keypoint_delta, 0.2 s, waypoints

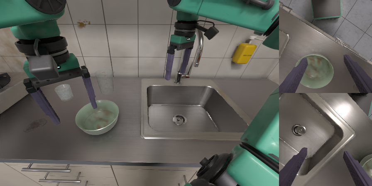R 143 200 401, 0 100 0, -81 0 -59, 80. L -165 210 207, -1 100 1, -81 0 -59, 80. Camera 657, 0 59 80, 100 0 0

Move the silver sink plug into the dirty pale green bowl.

R516523512486501497504500510 L488500484492498508487500513
